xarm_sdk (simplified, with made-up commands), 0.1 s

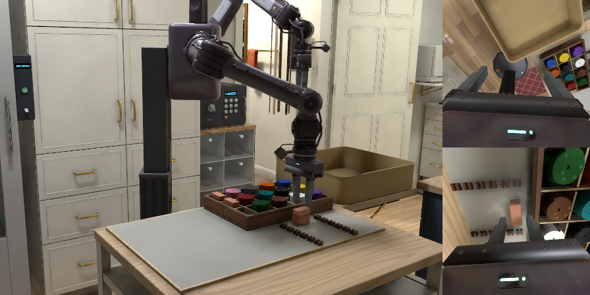R 372 -526 90, 0 0 -100, -57 82 0, 38. L 441 -55 373, 0 0 -100, 0 -100 0, 110. Base. Camera 108 -1868 523, 2 98 -21, 100 -2 1
right.set_servo_cartesian([371.8, -525.5, 89.6, 179.7, -0.1, -145.5])
right.set_gripper_position(293)
left.set_servo_cartesian([440.8, -55.4, 373.2, -179.8, 0.2, 0.0])
left.set_gripper_position(850)
base.move(0.0, 0.0, 0.0)

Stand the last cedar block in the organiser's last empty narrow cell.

right.set_servo_cartesian([371.3, -525.5, 85.5, 179.6, -0.1, -145.0])
left.set_servo_cartesian([440.5, -55.4, 373.3, -179.9, 0.1, 0.0])
base.move(0.0, 0.1, 0.0)
